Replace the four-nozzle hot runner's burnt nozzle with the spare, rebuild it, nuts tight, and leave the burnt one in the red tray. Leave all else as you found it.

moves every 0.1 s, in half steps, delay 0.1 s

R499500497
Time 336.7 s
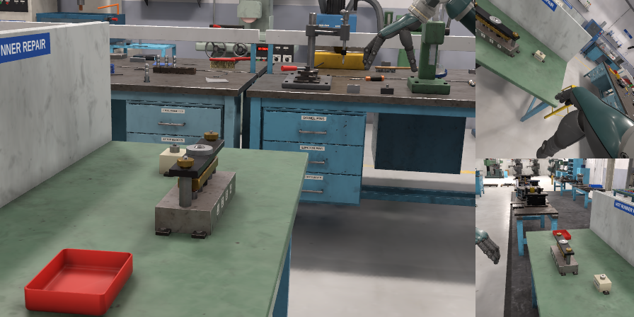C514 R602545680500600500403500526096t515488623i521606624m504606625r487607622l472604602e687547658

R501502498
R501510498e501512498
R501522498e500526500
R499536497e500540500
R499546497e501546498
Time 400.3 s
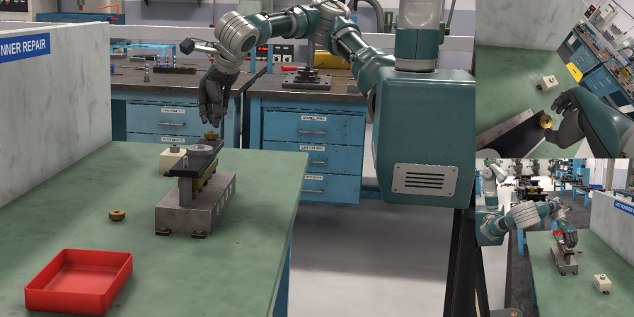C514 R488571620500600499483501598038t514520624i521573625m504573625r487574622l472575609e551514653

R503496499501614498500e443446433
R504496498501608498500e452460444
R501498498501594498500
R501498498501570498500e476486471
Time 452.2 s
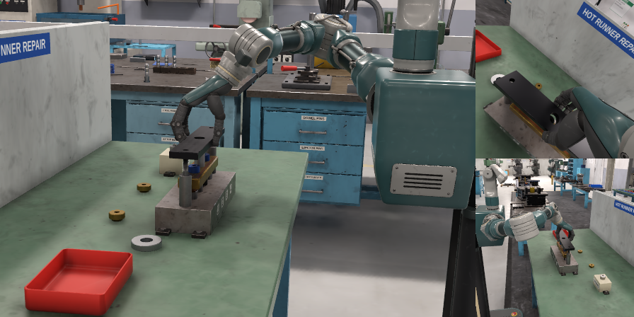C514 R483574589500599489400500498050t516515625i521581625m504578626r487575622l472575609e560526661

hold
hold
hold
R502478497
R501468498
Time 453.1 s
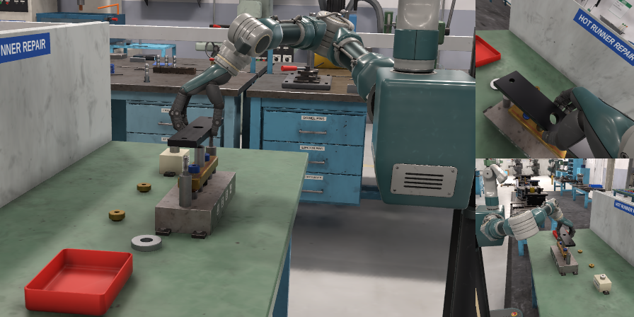C514 R481569590500599489400500498050t516515625i521581625m504578626r487575622l472575609e558524661

R437508510e466496486
R426522512e457502482
R419538513502498501500e450514482
R418548514e448518481
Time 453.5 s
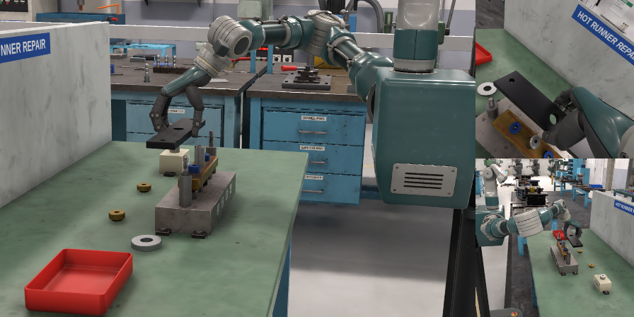C514 R468574592501599489400500497050t516515625i521581625m504578626r487575622l472575609e550525657

R423558513e449520480
R431562511e452526482
R444566507e455528481
R456564506501498503500e461526483
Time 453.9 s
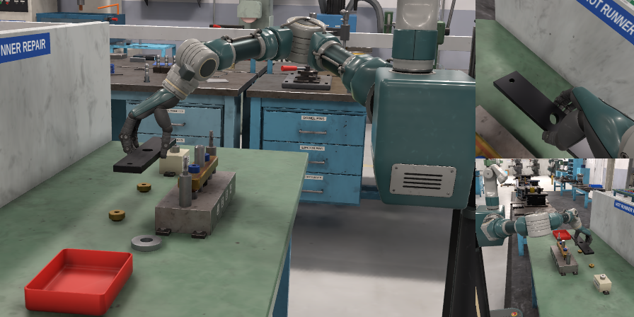C514 R452588595501599489400501496050t516515625i521581625m504578626r487575622l472575609e540530654

R470560502e471528489
R483552501e478530493
R494540498e484524495
R499528497e489516495
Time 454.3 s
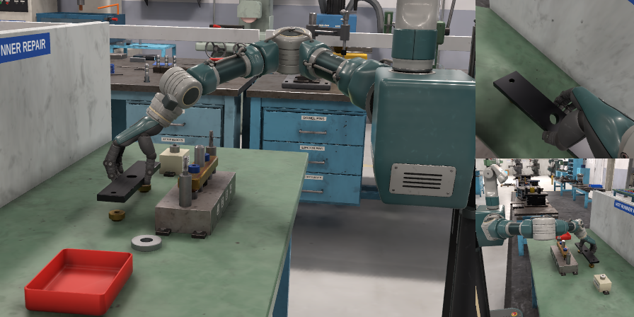C514 R446602596501599489400500496050t516515625i521581625m504578626r487575622l472575609e535535652

R500516496e490508494
R502518497t503539489i500478496m500488497r500494499e492504495
Rt501514498i500492499m500496499r500498500e495504497
R503500499t500499500i500501500m500501500r500501500l500501500
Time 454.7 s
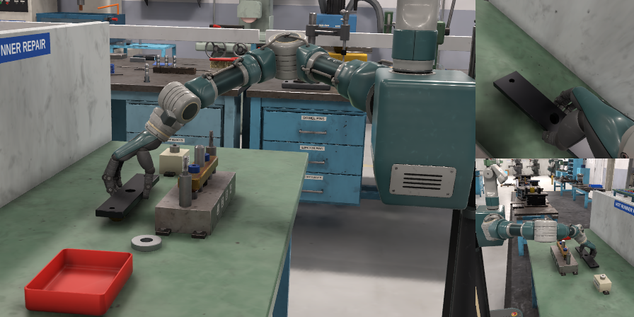C514 R446607596500599489400499495050t516514625i521581625m504578626r487575622l472575609e534536651

R503500499501500498500t500499500i500501500m500501500r500502500l500502500
Rt500499500i500502500m500502500r500502500l500503500
Rt500499500i500502500m500502500r500503500l500503500
Rt500495499i500505500m500505500r500506500l500507500
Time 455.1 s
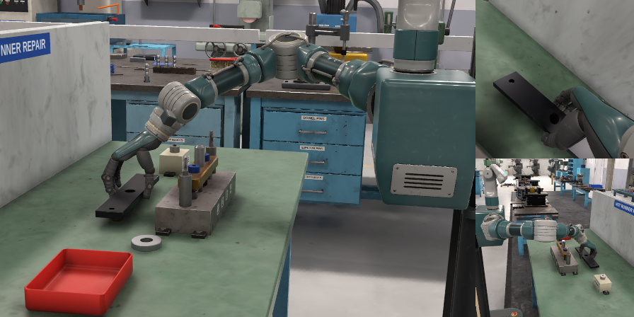C514 R446607596500599490400500495056t516511625i521584625m504581626r487578622l472577609e534537651

Rt499490499i500510500m500510500r500511500l500512500
Rt499489500i500513500m500513500r500513499l501512499
Rt499493500i500508500m500508499
Rt500498500i500501500m500502499l500504498
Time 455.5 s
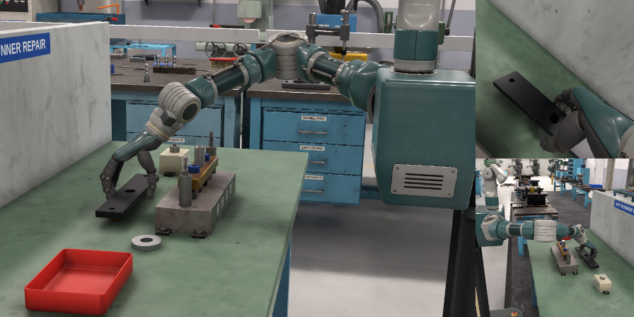C514 R446607596501599490400500495078t515501624i521596625m504592626r487590622l473591609e534537651

Rt500501500i500497500
Ri500496500
hold
hold
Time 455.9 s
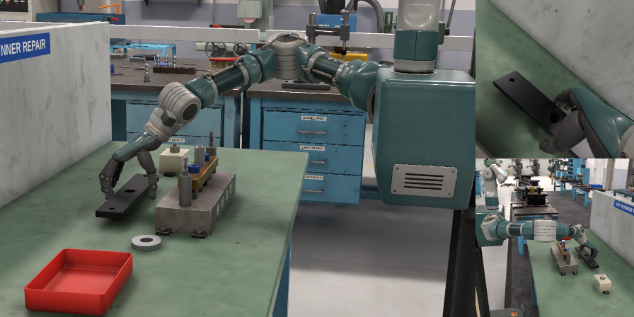C514 R446607596501599490400500495077t515501624i521593625m504593625r487593621l473590609e534537651

R501482498
R502460497t500504500i500498500m500497500r500496500l499498501
R508426495t500506500i500495500m500495500r500494500
R518404495t500506500m500495500r500494500
R535390494502500501500t500504500i500495500m500495500l500499500e534454510
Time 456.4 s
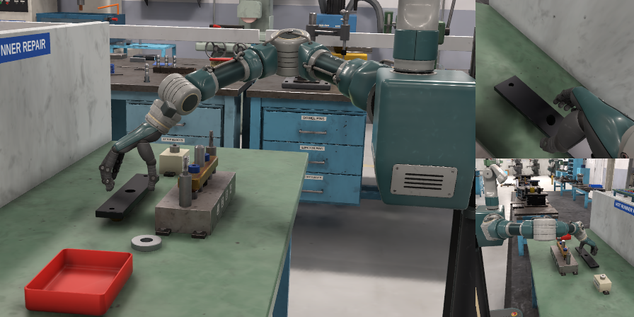C514 R447598596500599490400500495069t515505624i521589625m504589625r487588621l472589609e537532652

R552394488503502499500t500505500i500498500m500499500e540452511
R572404484503502499500t500514500i500493500m500496500e547460515
R587418479503500499500t499500500i500499500m500499500e554470520
R601440479503500499500t500496500e559480523
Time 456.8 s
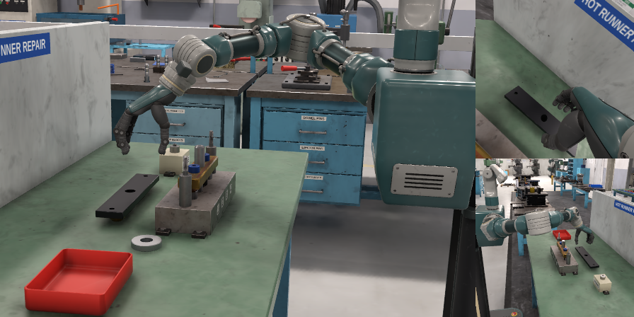C514 R458578594500600491400500497054t515515624i521583625m504585625r487586621l472588609e546524655

R609464477t500493500e559490523
R601500479503502499500
R583528481
R552546485
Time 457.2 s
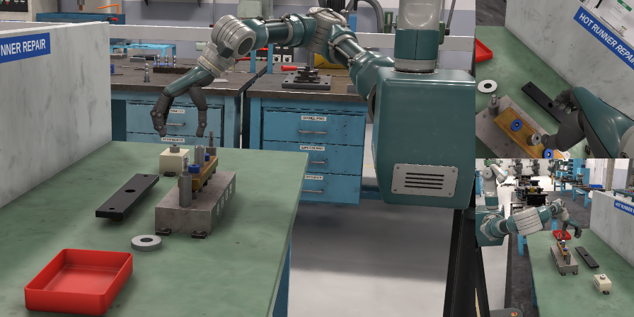C514 R478573590499600493400499497061t515509624i521585625m504585625r487586621l472588609e556524660

R525544490
R508528495
hold
hold
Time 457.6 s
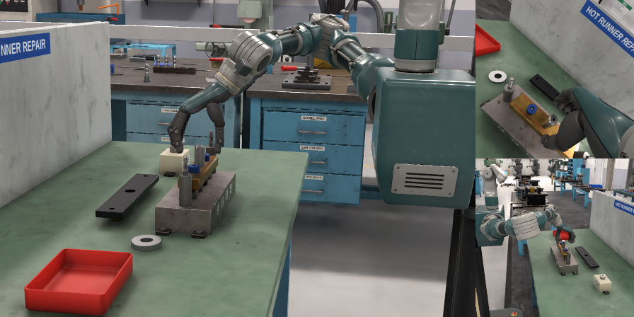C514 R483580589499600493400499497061t515508624i521585625m504585625r487586621l472588609e557526661

hold
hold
R502524497
R503550495501498498500t500502500i500498500m500498500r500498500l500498500
R505562496t500506500m500499500e492518502
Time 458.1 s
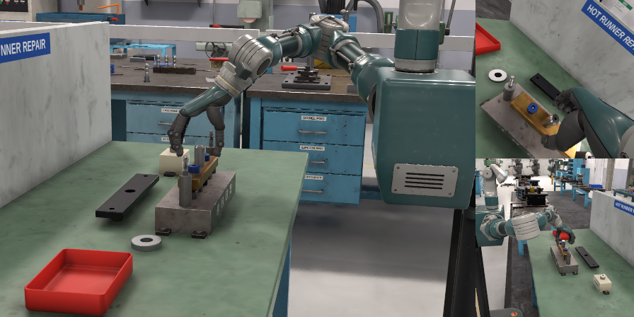C514 R483584589500600493400500497061t515509624i521585625m504585625r487586621l472587609e556528661

R502550497t500502500m500499500
R504528498
R502510497t500498500
hold
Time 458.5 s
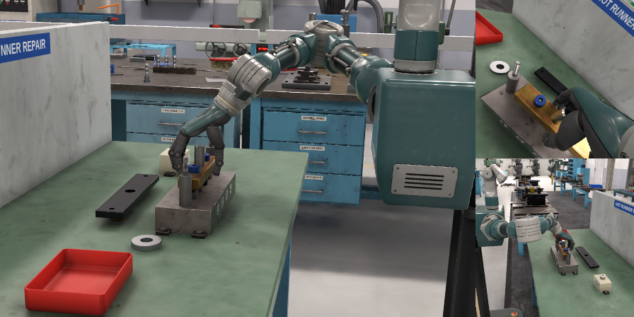C514 R483591589500600493400500496058t515511624i521583625m504584625r487584621l472586609e555530661

Rt500502500i500497500m500497500r500497500l500498500
Rt500508500i500492500m500492500r500491500l500492500
Rt500512500i500488500m500488500r500488500l500489500
Rt500511500i500488500m500488500r500488500l500490500
Rt500502500i501500500m500488500r500488500l500489500
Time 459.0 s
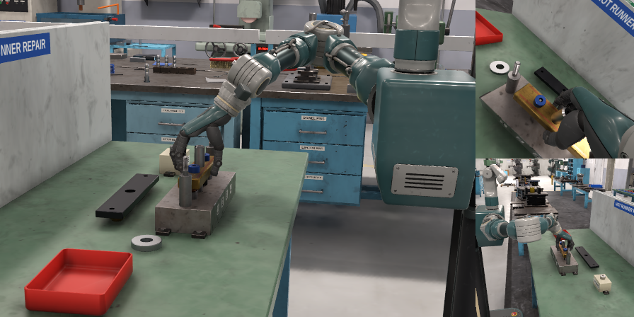C514 R483591589500600493400500497042t515518625i521576626m504574625r487574621l472576610e554530661

Rt500507499i500494499m500499500r500496500l500496500
R504500498t502527492i500484496m501495497r501497499
Rt504545483i499475493m501491496
Rt505548479i499472491m501487495r501494498
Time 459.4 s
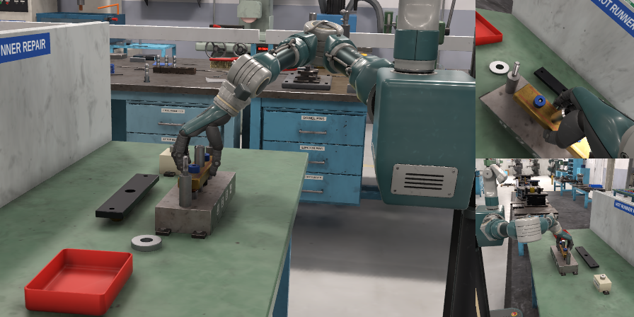C514 R483591589500600493400500497039t516520624i521575626m504572625r488569621l472570610e555530661

Rt504548478i499469490m500485495l500499500
Rm500484495l500497500
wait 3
R502496497
R501490498
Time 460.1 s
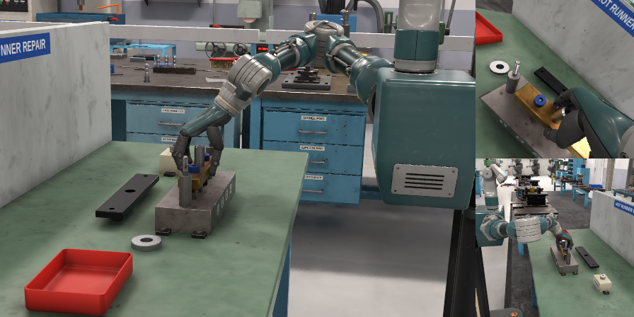C514 R483591589500600493400500497038t516521624i521575626m504572625r488569621l472567610e555530661

R501480498
R502472497
R502470497
hold
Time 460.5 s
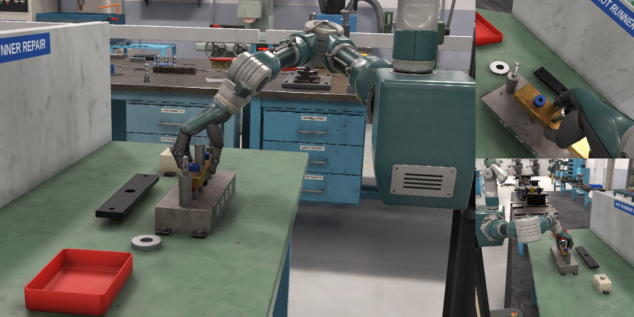C514 R483589589501600493400501497038t516521624i521575626m504572626r488569621l472567610e555529661

R501476498
hold
hold
hold
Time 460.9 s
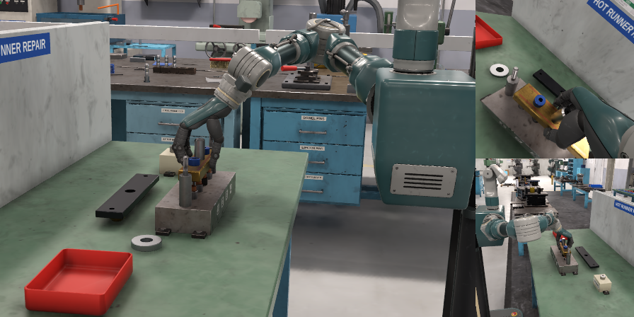C514 R483587589501600493400500497038t516521624i521575626m504572626r488569621l472567610e556529661

R499478497
R499464497
R499456497
R502460497
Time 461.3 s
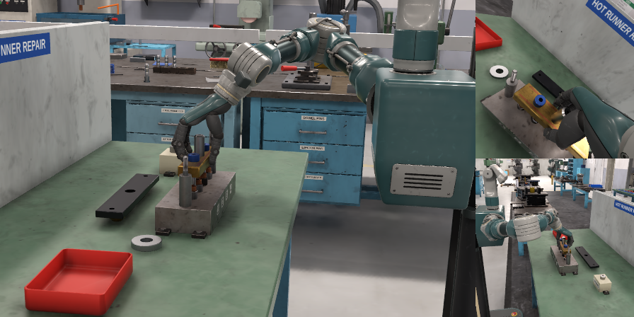C514 R483584589500600493400500497038t516521624i521575626m504572626r488569621l472567610e556527661

R502472497
hold
hold
hold
R503478499
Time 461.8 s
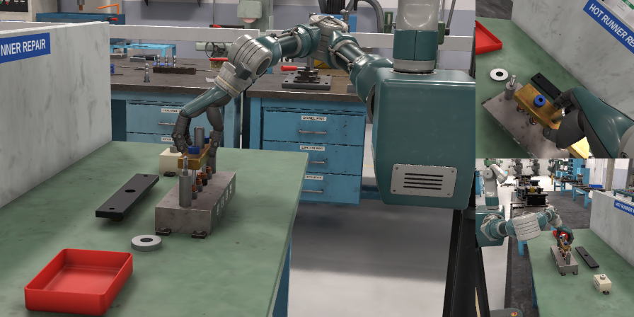C514 R483581589501600493400500496038t516521624i521575626m504572626r488569621l472567610e556527661

R501466498
R493458500499500502500
R483462501e497486493
R462470504e485488490
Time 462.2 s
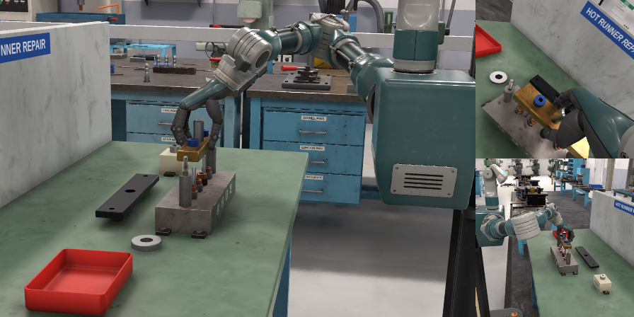C514 R481576589500600493400500496038t516521624i521575626m504572626r488569621l472567610e557525660

R441478508e472488485
R419492513e458496481
R405502516502502501500e449496475
R397512518e443504474
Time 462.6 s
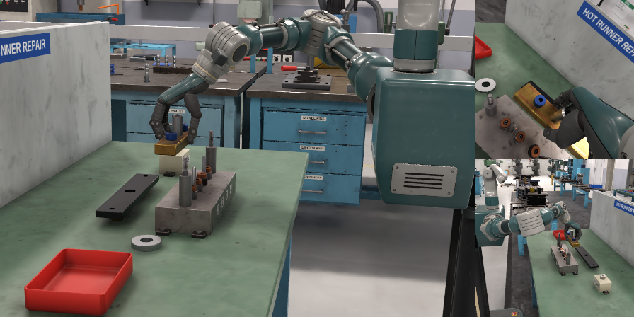C514 R466576592501600493400501497038t516521624i521575626m504572626r488569621l472567610e549524656

R394520518e438508468
R395528517e436516467
R398534516e435520464
R401540515e435528461
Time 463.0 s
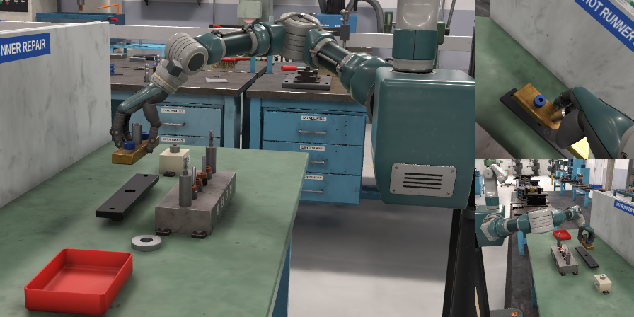C514 R445584596501600493400501497038t516521624i521575626m504572626r488569621l472567610e536526650

R406546514e436536459
R416552513e440540460
R430556510e448542463
R448554507e456542468
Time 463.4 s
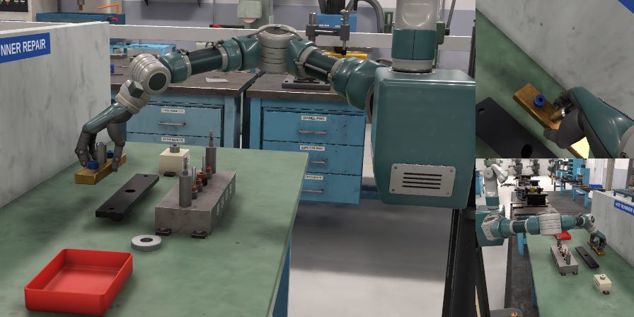C514 R427596599501600493400501497038t516521624i521575626m504572626r488569621l472567610e524534642

R463552503e465540473
R478540501e478528482
R491532499e482524487
R501518498e492518495
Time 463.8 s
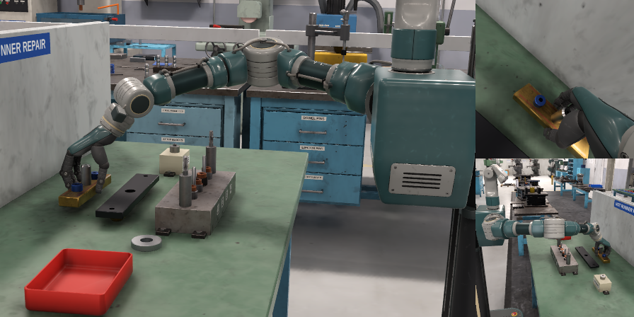C514 R421608600501600493400501497038t516521624i521575626m504572626r488569621l472567610e519540638

R502516497t503538487i499477494m501489496r500496499e494510494
R502506497t501514497i500492499m500496499r500499500e496506495
Rt500499500i500501500m500501500r500501500l500501500
R504502498i500501500m500501500r500501500l500502500
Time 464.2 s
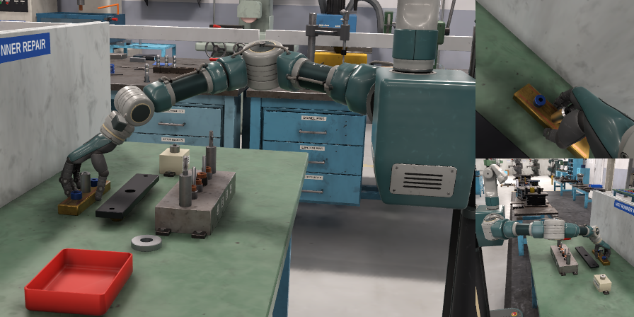C514 R421610599500600493400500497040t516519625i521576626m504573626r488570622l472568610e519541638

Rt500499500i500502500m500502500r500502500l500503500
Rt500499500i500502500m500502500r500503500l500503500
Rt500495499i500505499m500505499r500506500l500507500
Rt500491499i500509499m500509499r500510500l501511500
Rt500489500i500512500m500514500r500513500l500516500
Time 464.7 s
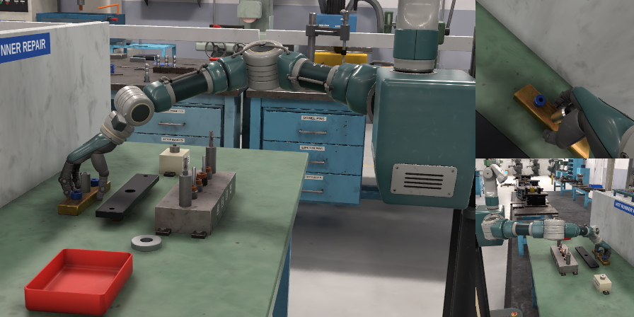C514 R421610599500600493400500497049t516515624i521581625m504577625r488575622l472574610e519541638

Rt499493500i500507500m501512500
Rt499497500i500501500m501510500l500506499
Ri500497500
Rt500501500
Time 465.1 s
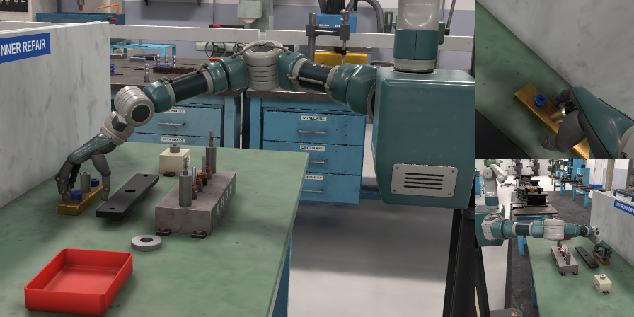C514 R421610599500600493400500497068t515506624i521589625m504591625r487586622l472588609e519541638

hold
Rm500501500
Rm500500501
hold
Rm499499501
R502488497
R502466497m499498500
R504436498t500506500i500495500m500495500r500494500l500494500
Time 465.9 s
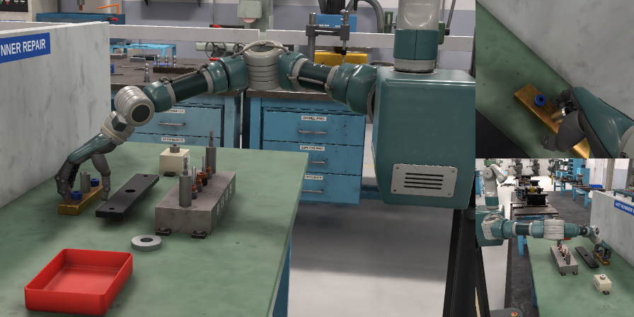C514 R421609599500600493400500497066t515507624i521587626m504591626r487586622l472589609e519541638

R510412499502500501500t500512500i500489500m500490500r500489500l500488500
R523398498t500512500i500488500m500488500r500488500l500489500e523450512
R541398495503498502500t500510500i500489500m500488500r500494500l500496500e533442519
R564408493t500502500i500495500m500489500r500495500l500495500e546446529
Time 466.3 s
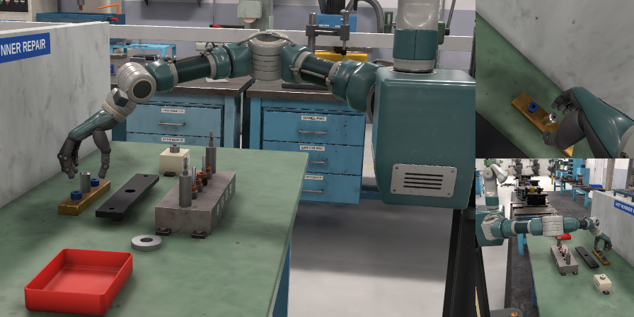C514 R424592599500600494400500497043t515519624i521575626m504579626r487575622l472577609e524531641

R584426491504498500500t500502500i500497500m500494500r500496500e558458539
R599446489504498500500t500499500m500499500r500497500
R609464488506496502500t500508499i500494499m500499499
R613482489504496500500t500501500i500499500m500499500
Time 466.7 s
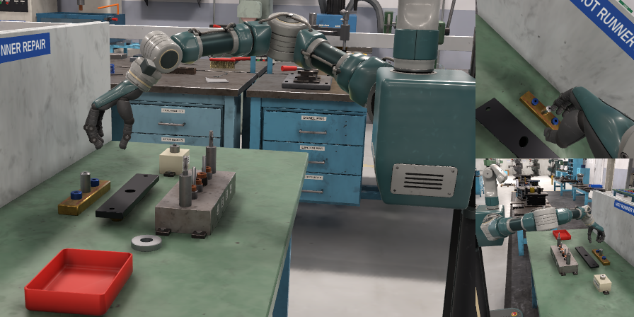C514 R441578598498600497400498496035t515521624i521571626m504572626r488571622l472573609e537524649

R615494487504496500500t500504500i500498500m500497500e569494541
R615506487504498500500t500499500i500502500m500499500
R615516487504498500500t500499500
R611524489504498498500
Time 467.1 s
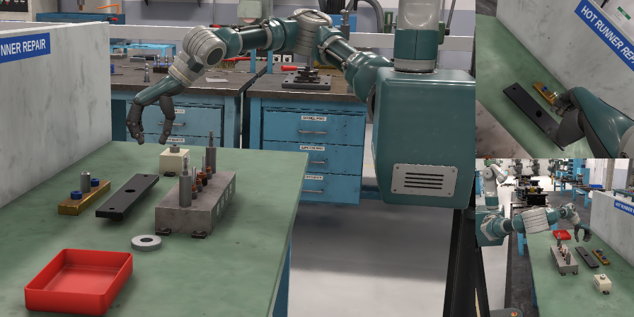C514 R463578597496600500400496494030t515524624i521569625m504570625r488571622l472573609e551524658

R602528488503498499500
R582526490503498499500e546518522
R559524492e534510514
R532516494e518508509
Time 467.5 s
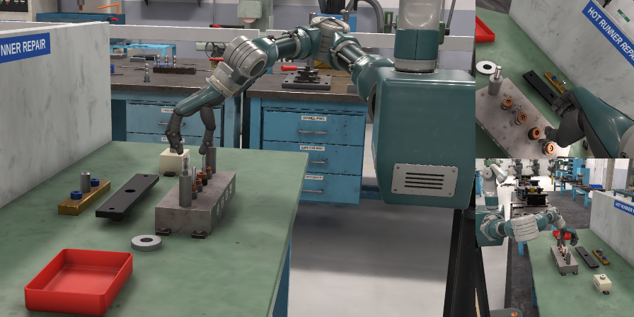C514 R482583596496600502400496492031t515523624i521570625m504570625r488571622l472573609e560528662

R515508495
hold
hold
hold
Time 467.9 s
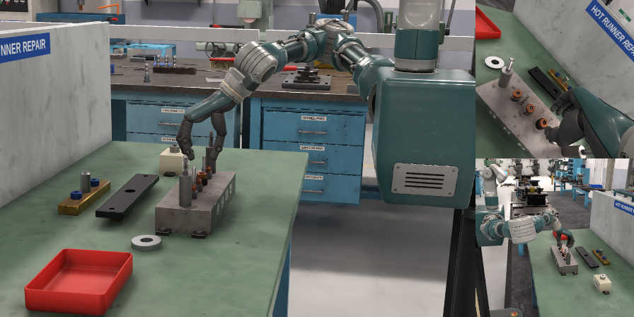C514 R484584595497600502400497492031t515523624i521570625m504570625r488571622l472573609e560529663

hold
R502520497
R504542498t500502500i500498500m500498500r500498500l500498500
R504554498t500503500i500499500m500499500
R504548498t500501500i500499500m500499500
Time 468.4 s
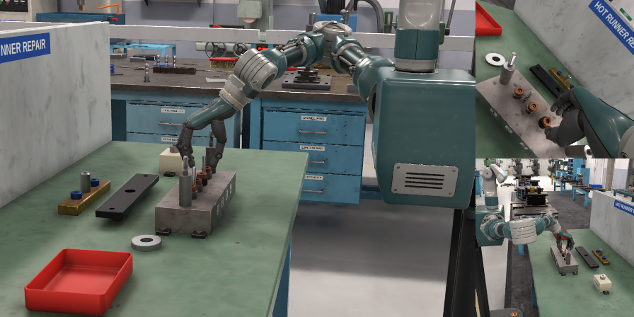C514 R485591595497600502400497492029t515525624i521569625m504569625r488569622l472571609e559531663

R502530497t500503500i500499500m500499500
Rt500508498i500496499m500497499
Rt500501500i500499500m500499500
Rt500499501i500499501m500498501r500497500l500497500
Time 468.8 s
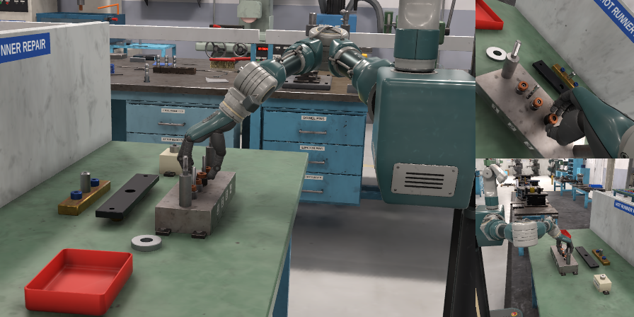C514 R485595595497600502400497492021t515530623i521566625m504567625r488569622l472571609e558533663

Rt500500502i500497501m500496501r500495500l500495500
Rt500503500i500496500m500495500r500495500l500495500
Rt500505500i500494500m500494500r500495500l500495500
Rt500502500i500498500m500499500r500494500l500493500
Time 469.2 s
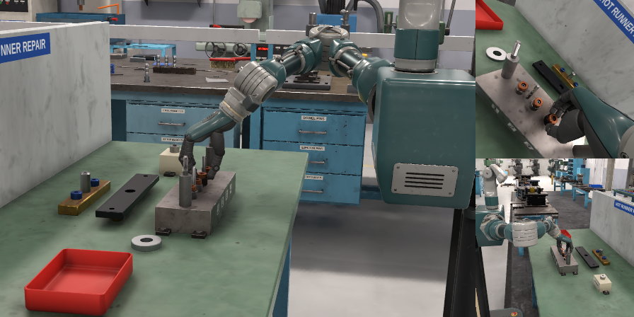C514 R484595595497600502400497492017t515530624i521563626m504562626r488563622l472565609e558533663

Rt500506498i500497499m500499499r500495500
Rt501507498
Rt501509498i500495499m500497499r500497500l501497500
Ri500494498
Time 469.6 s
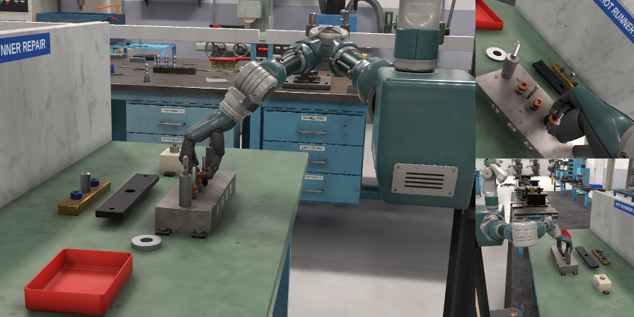C514 R485595595497600502400497492014t515533624i521563626m504562625r488558622l472559609e558533663

Rt500508498i500493498m501496499r500498500l500499500
Rt500510497i499493498
Rt501511496m501495498
Rt501512496i499493498
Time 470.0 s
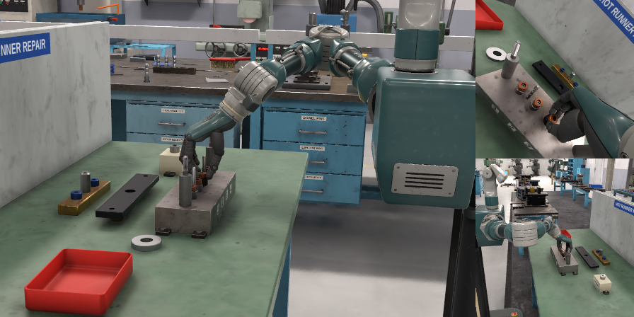C514 R485595595497600502400497492013t516534624i521562625m504562626r488556622l472558609e558533663

R501494498
R501480498
R500454500e514482500
R500424504e522474499
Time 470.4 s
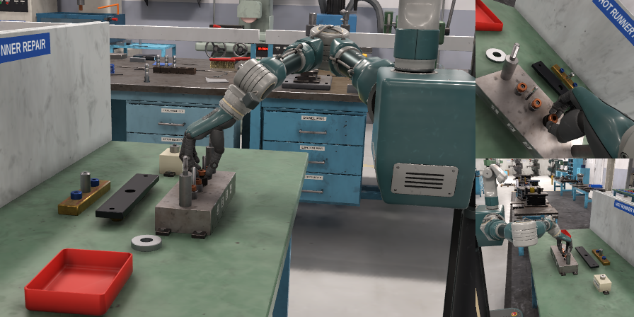C514 R484591595497600502400497492012t516534624i521561625m504562625r488556622l472558609e559531663

R497406517e531474503
R491396537e539484506
R484408563e546496510
R477428585
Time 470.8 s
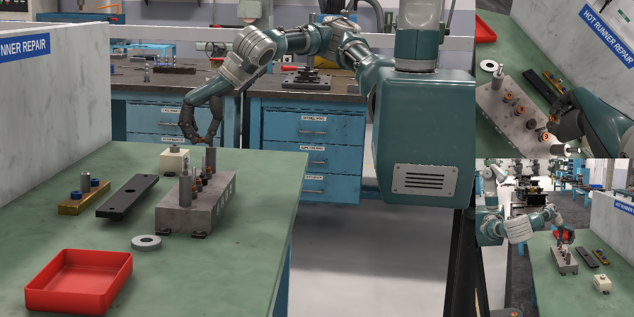C514 R483572602497600502400497492012t516534624i521561625m504562625r488556622l472558609e566527664

R474456602
R470482611
R471504614
R471518614
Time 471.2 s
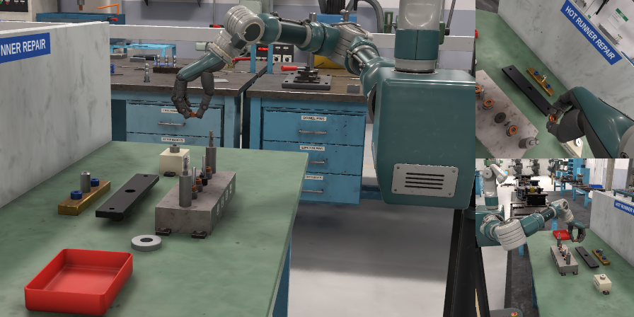C514 R477567624497600502400497492012t516534624i521561625m504562625r488556622l472558609e573533666

R472530612e519526507
R471538610e516518505
R472544608
R473548606
